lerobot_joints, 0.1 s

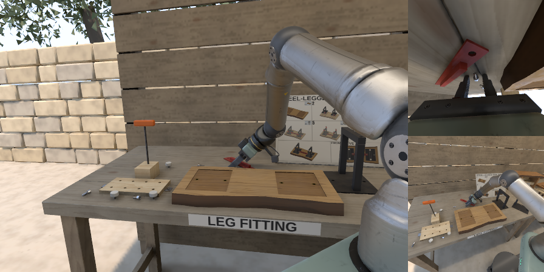R joints 15 61 -16 80 83 52 57, 714 -163 16, 55 45 -71, -64 77 -1, 30. Torso joints 509. Camera -85 379 355, 86 -45 -22, -47 -88 -4
{"j1.pos": 15.4, "j2.pos": 60.6, "j3.pos": -16.1, "j4.pos": 79.6, "j5.pos": 82.6, "j6.pos": 52.0, "j7.pos": 57.1, "grip.pos": 27, "t1.pos": 508.8}

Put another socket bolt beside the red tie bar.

{"j1.pos": 15.4, "j2.pos": 60.6, "j3.pos": -16.1, "j4.pos": 79.4, "j5.pos": 82.5, "j6.pos": 52.0, "j7.pos": 57.3, "grip.pos": 27, "t1.pos": 508.8}
